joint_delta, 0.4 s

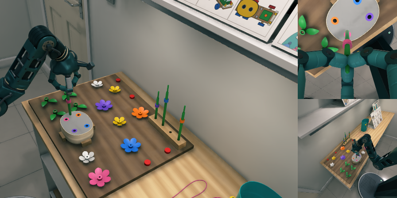R joints 11 6 138 21 -108 162, 389 -21 1015, -2 1 -100, -94 -35 1, 1, tips 0 -8 135, 7 4 136, -8 4 136. Torso joints 760. Base. Camera 119 -850 1634, 49 62 -61, 82 -58 7

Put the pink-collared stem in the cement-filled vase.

R475481517487506517499t500506496i487495489m514494488 B500500500
